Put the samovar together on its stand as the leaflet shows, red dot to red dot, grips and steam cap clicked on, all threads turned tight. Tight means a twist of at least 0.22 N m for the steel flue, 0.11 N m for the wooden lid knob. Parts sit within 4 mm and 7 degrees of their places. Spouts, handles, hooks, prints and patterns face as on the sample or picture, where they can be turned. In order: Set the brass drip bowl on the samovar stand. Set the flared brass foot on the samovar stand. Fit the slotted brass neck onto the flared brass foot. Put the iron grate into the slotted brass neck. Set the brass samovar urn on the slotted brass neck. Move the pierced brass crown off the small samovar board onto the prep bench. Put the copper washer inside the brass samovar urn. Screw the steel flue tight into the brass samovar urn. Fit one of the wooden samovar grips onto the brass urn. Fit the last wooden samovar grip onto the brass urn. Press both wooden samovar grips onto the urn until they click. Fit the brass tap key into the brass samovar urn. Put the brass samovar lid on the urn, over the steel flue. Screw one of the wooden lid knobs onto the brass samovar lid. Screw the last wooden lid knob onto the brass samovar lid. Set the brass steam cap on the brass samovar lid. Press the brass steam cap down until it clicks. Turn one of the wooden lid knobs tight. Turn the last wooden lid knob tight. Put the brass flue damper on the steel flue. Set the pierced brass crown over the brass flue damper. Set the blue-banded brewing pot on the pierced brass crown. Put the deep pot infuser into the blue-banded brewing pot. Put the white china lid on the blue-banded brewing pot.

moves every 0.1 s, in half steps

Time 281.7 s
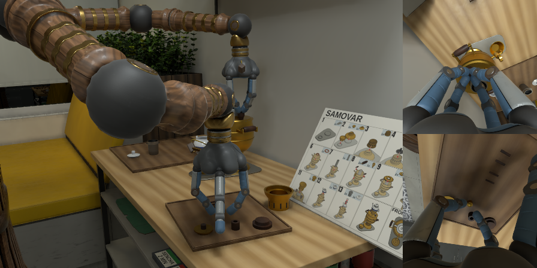C512 R509599476500600500600500493027t500476679i646500657m500523678r354500657e471515379 L534550582500600500419500442007t500513679i513500679m500487679r487500679e442467631

L497504503500594500500i499501500e503506495
L497504503500594500500t500499499
L496504501502596500500
L497504503502596500500i498502500e503510495
L497504503500594500500
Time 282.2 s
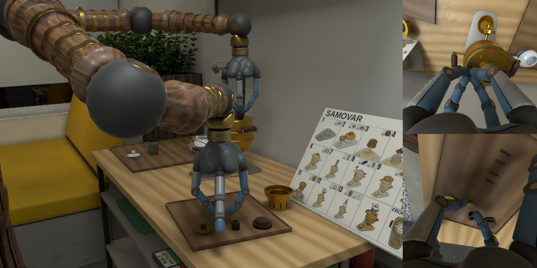C512 R509599475500600500600500493027t500476679i646500657m500523678r354500657e471514379 L534550582501600500404501529006t500513679i513499679m500487679r487500679e442468631

L497504503500594500500i498502499r501500500e503508495
L495504503500594500500
L495504503502594500500e503504495
L497504503502596500500
L497504503500596500500
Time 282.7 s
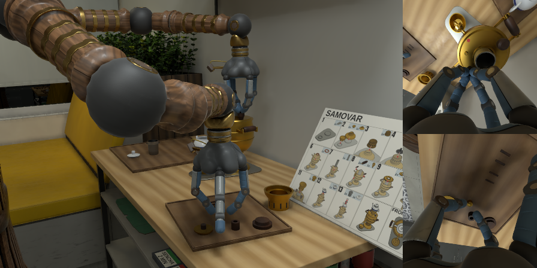C512 R509599476500600500600500493027t500476679i646500657m500523678r354500657e471514380 L534550582501600500456500590006t500513678i513499679m500487679r487500679e442469631

L497504503500594500500r501500500e505510495
L497504503502594500500t500500501i497503499
L497504503502596500500i497503498e505506495
L497504503500596500500
L497504503500594500500e505506495
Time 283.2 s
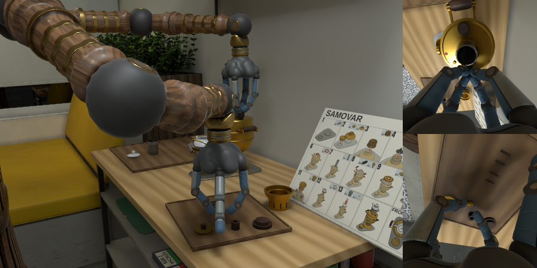C512 R509599476500600500600500493027t500476679i646500657m500523678r354500657e471514380 L534550582500600500544500590006t500513679i513500679m500487679r487500679e442471631

L497504503500594500500t500500499i497502498
L497504503500594500500e503506495
L497504503500594500500
L497504503500596500500e503504495
L497504503500596500500t500499500i498501499
